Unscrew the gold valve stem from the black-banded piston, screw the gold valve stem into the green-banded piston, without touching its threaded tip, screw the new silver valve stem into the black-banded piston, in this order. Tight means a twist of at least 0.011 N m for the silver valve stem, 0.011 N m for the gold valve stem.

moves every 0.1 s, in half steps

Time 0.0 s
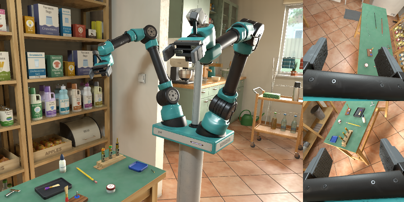C512 R426533589493542409403517515094 L521502438445539427420499560094

R500500500500500500460
R505506493509492507460
R512516479522478519460
R522528464535466532460
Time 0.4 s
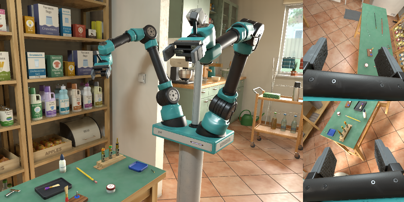C512 R427536586499551414400506505071 L521502438445539426420499560094

R528538453544456541460
R533542443549450546460
R534546435551450550468
R536550430547452550500
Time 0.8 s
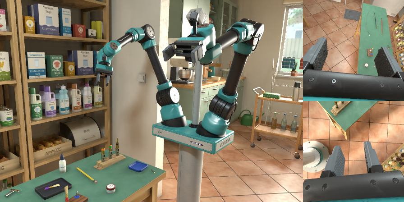C512 R433544575504576436406480471040 L521502438445539426420499560094

R539554424545454547500
R542556416539458545500
R542556412532466540500
R543556410525476531500
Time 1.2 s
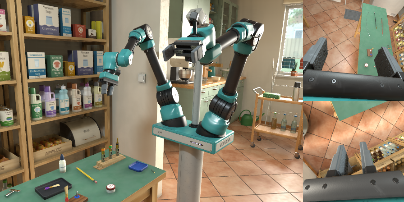C512 R443558554490592463432467434026 L521502438445539426420499560094

R543556408518486520500
R543558408513496512500
R545560409509504505500
R542564412508516499500
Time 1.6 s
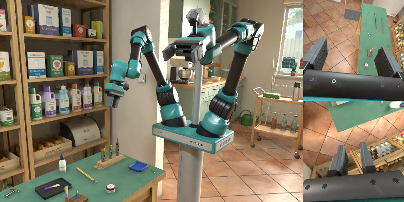C512 R453570534484595472435469430026 L521502438445539426420499560094

R542572416509528491500
R538574428514542482500
R538582434525558475500
R530570451527556475500
